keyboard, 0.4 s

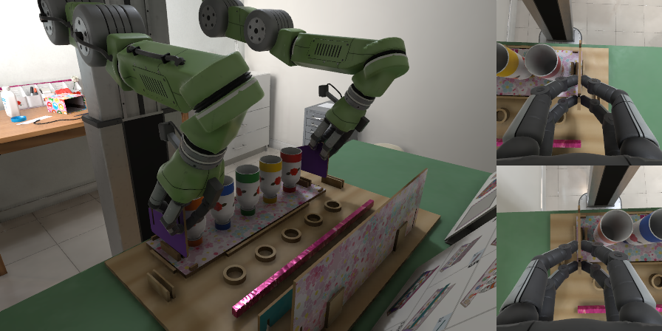R -117 293 464, -35 87 34, 70 0 71, 0, tips 19 -6 147, 18 8 147, -18 7 146, -18 -7 146. L 180 294 767, -35 87 34, 69 0 72, 0, tips 18 7 146, 18 -7 146, -18 -7 146, -18 7 146. Base. Camera 1257, 0 40 92, 100 1 0

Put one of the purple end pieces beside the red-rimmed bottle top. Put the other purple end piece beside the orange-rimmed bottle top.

R> d2 f10 w11 L> a12 f10 s2
